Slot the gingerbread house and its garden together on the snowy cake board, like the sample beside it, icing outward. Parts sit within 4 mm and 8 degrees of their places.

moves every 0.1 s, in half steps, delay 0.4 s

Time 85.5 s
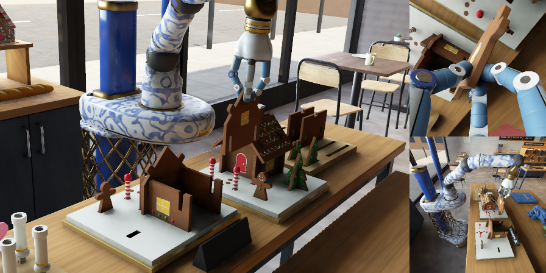C520 R532572525494600505580508440005t500485647i507506645m495506646e491522588

B500456500
B500461501
B500469501
Rt500512494m507492494 B500479500
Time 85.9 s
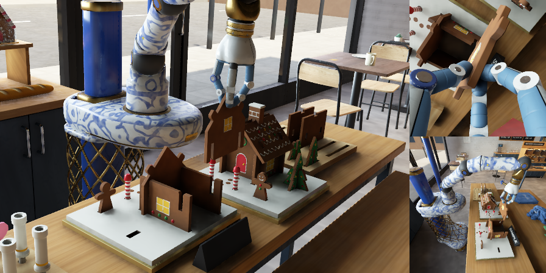C520 R520572510494600505580508440005t500485647i507506645m495506646e480522574

B500489500
hold
Rt500510495m509492494
hold
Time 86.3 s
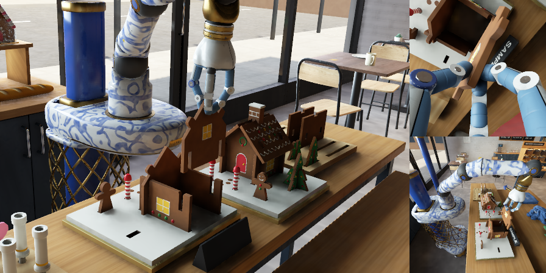C520 R509572496494600505580508440005t500485647i507506645m495506646e470522561

hold
hold
hold
R501534503502500501500
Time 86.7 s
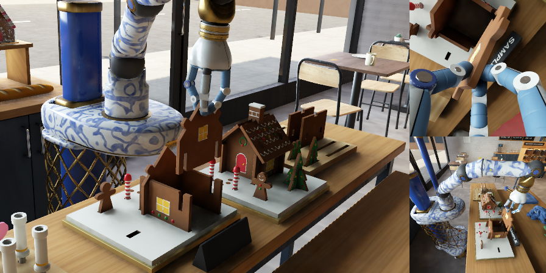C520 R508572494494600505580508440005t500486647i507506645m494506646e468522558

R503564504503500504500
R503556504
R501532503
R497524501
